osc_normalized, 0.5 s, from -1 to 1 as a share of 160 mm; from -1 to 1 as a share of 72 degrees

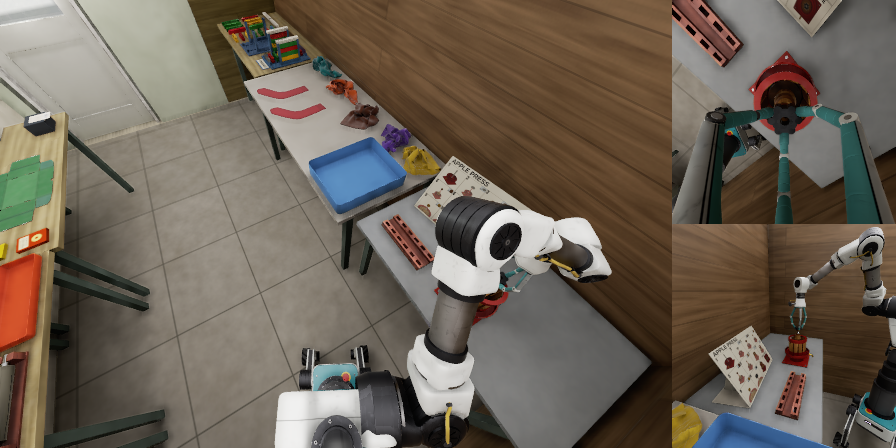R 366 -566 260, 0 0 -100, -70 -71 0, 33, tips 0 -22 199, 21 13 199, -19 11 199. Base. Camera 118 -11 1047, 52 -1 -85, -3 -100 0

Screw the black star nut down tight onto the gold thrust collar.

[-0.002, -0.005, 0.001, 0.000, 0.000, 0.000, 0.79, 0.000, 0.000, 0.000, 0.000, 0.000, 0.000, 0.000, 0.000, 0.000, 0.000, 0.000, 0.000]
